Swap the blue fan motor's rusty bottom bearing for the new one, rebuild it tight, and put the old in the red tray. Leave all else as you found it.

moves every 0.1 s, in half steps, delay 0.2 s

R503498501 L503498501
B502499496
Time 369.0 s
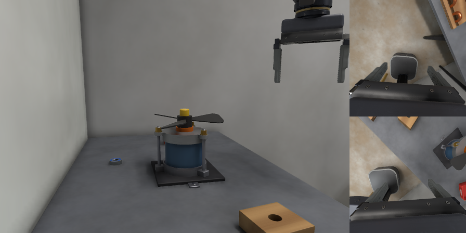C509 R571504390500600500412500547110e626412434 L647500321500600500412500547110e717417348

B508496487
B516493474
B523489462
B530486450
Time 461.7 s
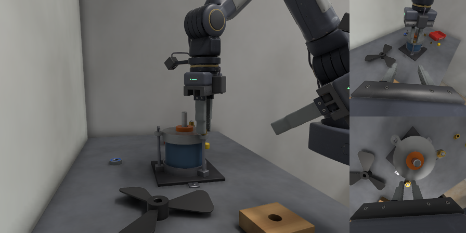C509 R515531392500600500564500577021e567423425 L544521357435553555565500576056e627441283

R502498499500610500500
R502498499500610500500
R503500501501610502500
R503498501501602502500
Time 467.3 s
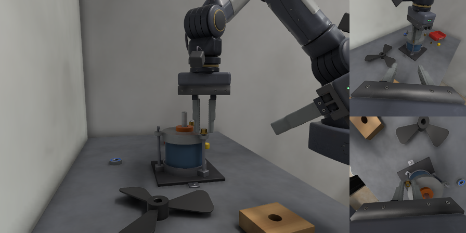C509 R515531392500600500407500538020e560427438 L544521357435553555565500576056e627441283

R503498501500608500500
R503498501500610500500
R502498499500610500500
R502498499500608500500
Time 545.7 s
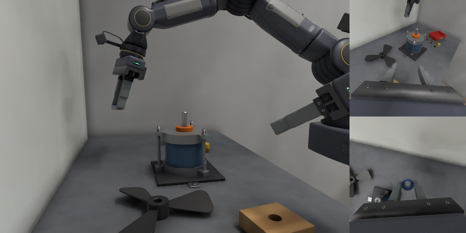C509 R465517418473595486453500588032e552437449 L544521357435553555565500576056e627441283

R601494472499508498500
R601498472499506498500
R600500475500506500500
R601498472500506500500
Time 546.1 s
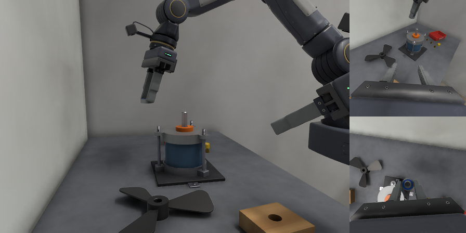C509 R486515412472595487458500591032e567424450 L544521357435553555565500576056e627441283

R601498472499506498500
R600498475499506498500
R602500474500506500500
R601500472500506500500
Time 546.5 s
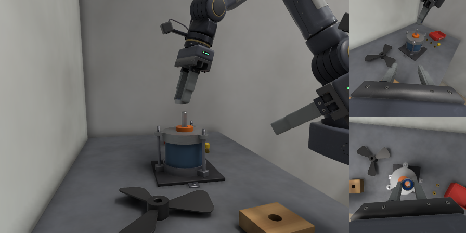C509 R509515407471595488463500593032e580417451 L544521357435553555565500576056e627441283

R601498472499506498500
R600498475501506497500
R602502474502506499500
R594518475500508500500
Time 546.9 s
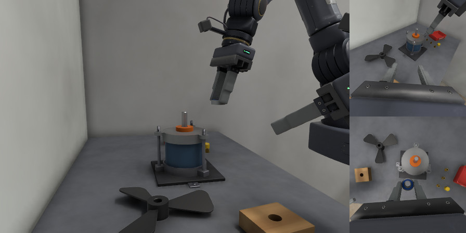C509 R531515401471595490467500594032e591413453 L544521357435553555565500576056e627441283

R582540478499510498500
R553566485499508498500
R525588493500506500500
R511600500500508500500e420520424
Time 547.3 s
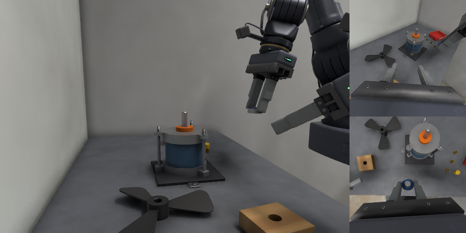C509 R547524396470595492473500596032e590412450 L545521357435553555565500576056e627441283

R506602499498508501500e417530412
R503594501498506501500e421538413
R503582501500506500500e424546429
R503562501e436544454
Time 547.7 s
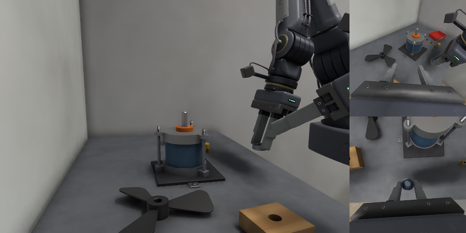C509 R549546396470595493477500597032e573418432 L544521357435553555565500576056e627441283

R500540500e455536478
R500522500498502501500e470524492
R501516502e480516496
hold
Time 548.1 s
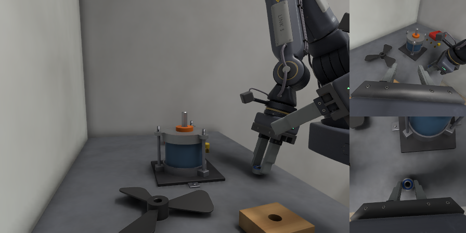C509 R549556396470595494480500598032e562426425 L544521357435553555565500576056e627441283

hold
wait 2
R500500500500500500516
hold
R503498501
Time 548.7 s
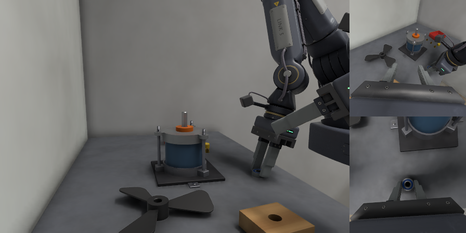C509 R549557396470595494480500598032e561427425 L544521357435553555565500576056e627441283

hold
hold
hold
hold
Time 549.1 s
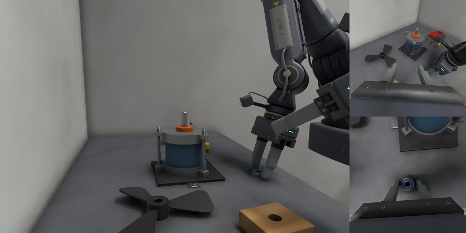C509 R549557396470595494480500598048e561427425 L544521357435553555565500576056e627441283

hold
R501472502
R501442502501500497500
R503430501502500495500e570448543
R502430499501500493500e551466569
R503430503501500493500e541478578
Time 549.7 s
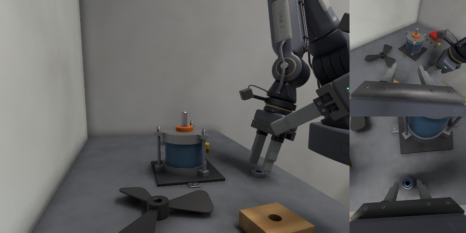C509 R549549396471596494480500598048e572419430 L544521357435553555565500576056e627441283

R502416504501500493500
R501404502502500490500
R485402505502500486500
R462412508503500483500
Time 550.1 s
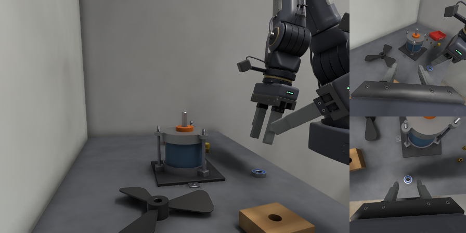C509 R549532396476597495480500598048e584414447 L544521357435553555565500576056e627441283

R433440512502500486500
R411472516503500488500
R399492519503500488500
R399498519501500488500
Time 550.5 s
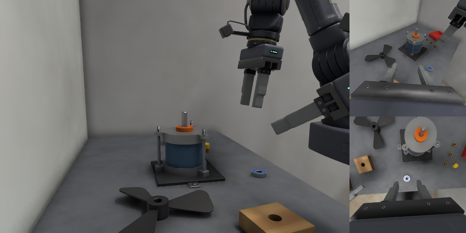C509 R538515398487599497480501598048e584415451 L544521357435553555565500576056e627441283

R399500519502500490500
R407500518503500492500
R428502515502500495500
R448504510502500495500
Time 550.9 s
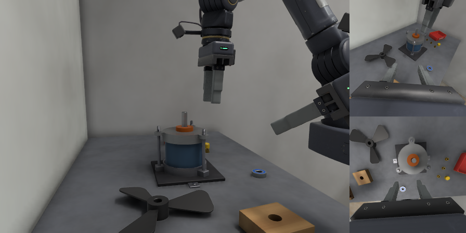C509 R515515402496600499480501598048e570421446 L544521357435553555565500576056e627441283

R474510505
R488516503501500497500
R498512501
hold
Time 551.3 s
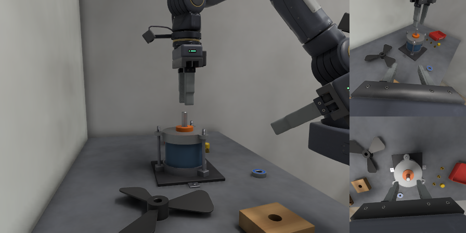C509 R505517404500600500480500598048e564425444 L544521357435553555565500576056e627441283

hold
hold
R503516501500500500478
R503536501
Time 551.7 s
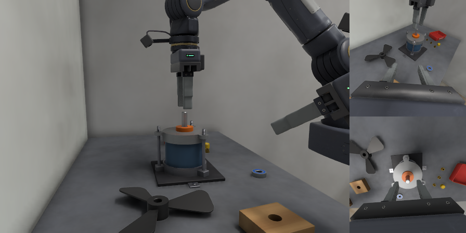C509 R505518404501600500480500598048e563425444 L544521357435553555565500576056e627441283

R502540499
R502532499
R501524502
R501518502
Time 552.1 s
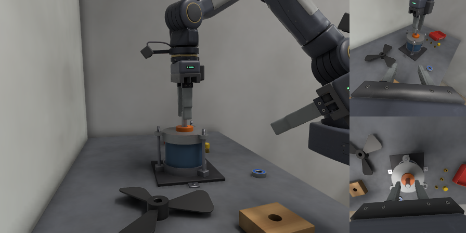C509 R505526403501600500480500598026e560428443 L544521357435553555565500576056e627441283

R503514501
R503512501
hold
hold
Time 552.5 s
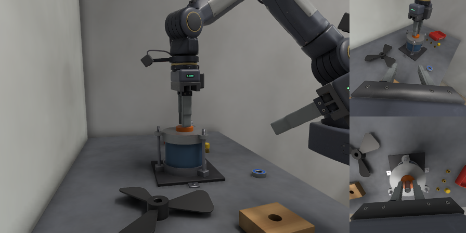C509 R505530404501600500480500598026e559429442 L544521357435553555565500576056e627441283

R502500499500500500474
hold
hold
hold
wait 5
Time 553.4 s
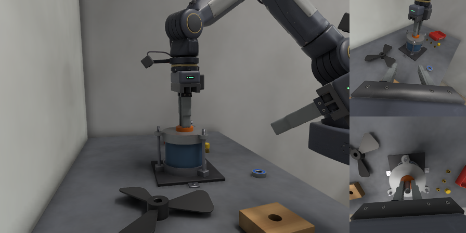C509 R505530404501600500480500598014e559429442 L544521357435553555565500576056e627441283

hold
R502494499
R501490497
R503488497
R504488498
R505486502
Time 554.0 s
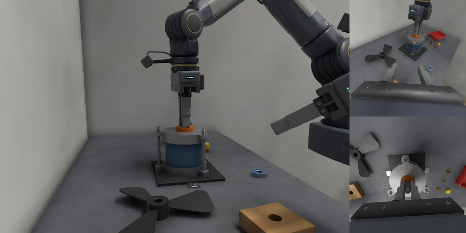C509 R505530404501600500480500598014e559429442 L544521357435553555565500576056e627441283

R503486503
R501486502
R498484501
R499484498
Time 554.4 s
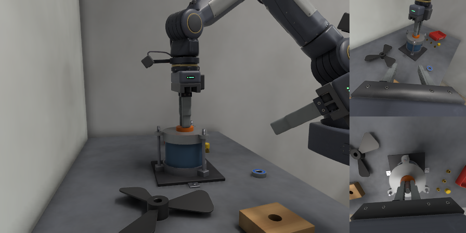C509 R505530404501600500480500598014e559429443 L544521357435553555565500576056e627441283

R500484496
R503484497
R506482499
R505482502
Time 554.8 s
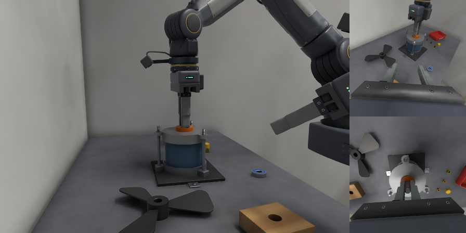C509 R505530404501600500480500598014e559429442 L544521357436553555565500576056e627441283

R503482503
R501482502
R498480501
R499480498
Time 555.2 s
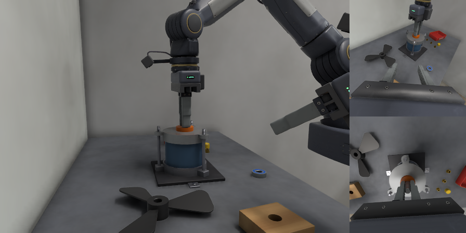C509 R505530404501600500480501598014e559429443 L544521357435553555565500576056e627441283

R500480496
R505480496
R505478498499500503500
R505478502
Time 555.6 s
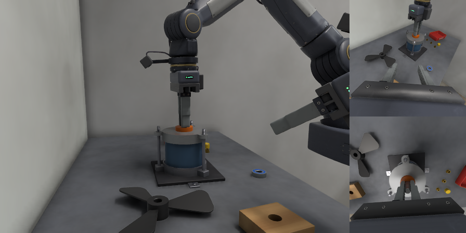C509 R505530404501600500480500598014e559429442 L544521357436553555565500576056e627441283

R503478503
R501480502
R498480501
R499480498
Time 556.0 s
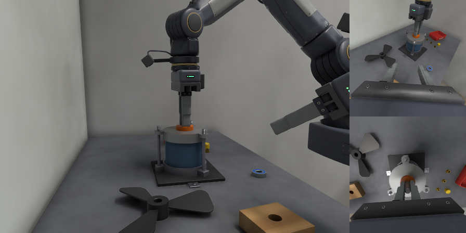C509 R505529404501600499480501598014e560428443 L544521357435553555565500576056e627441283

R504480498
R504480498
hold
hold
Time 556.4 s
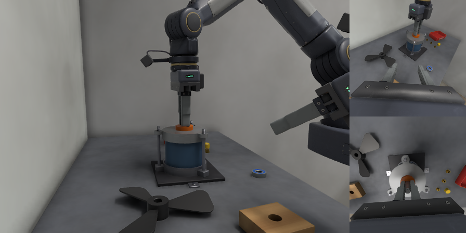C509 R505529404501600500480500598014e559428443 L544521357436553555565500576056e627441283

R501478497
R502478495
R505478496
R506480499
R505480502
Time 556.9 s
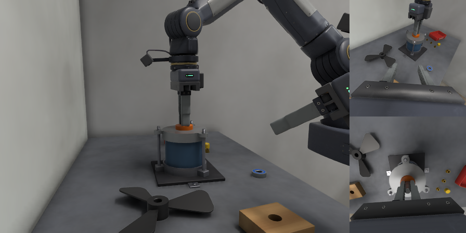C509 R505529404501600500480500598014e559428442 L544521357436553555565500576056e627441283

R502480504
R499480503
R498480501
R501482497
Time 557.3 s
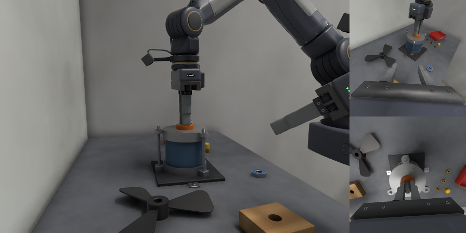C509 R505528404501600499480501598014e560428443 L544521357435553555565500576056e627441283

R502484495
R505488498
R507492501
R506496504
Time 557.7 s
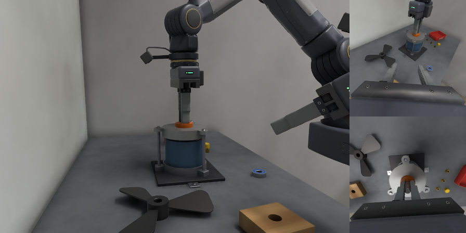C509 R505527403500600500480500598014e560428443 L544521357435553555565500576056e627441283

R504496505
R502494504
R500494500
hold
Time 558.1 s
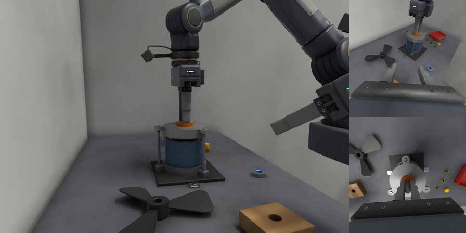C509 R505527404500600499480501598014e560428443 L544521357435553555565500576056e627441283

R504492498
hold
hold
hold
R503470501
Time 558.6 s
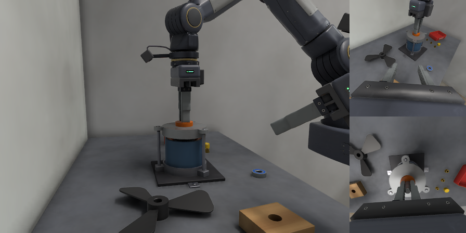C509 R505527404500600500480500598014e560428443 L544521357435553555565500576056e627441283

R503446501
R502432499e520486511
R502426499e517488510
R502432499
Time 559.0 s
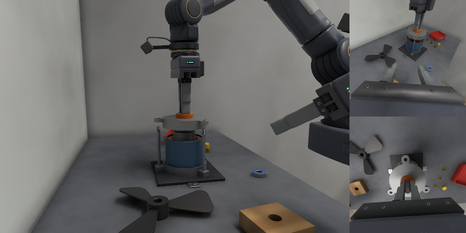C509 R505518404501600500480500598014e563425444 L544521357435553555565500576056e627441283

R502446499
R502470499
hold
hold
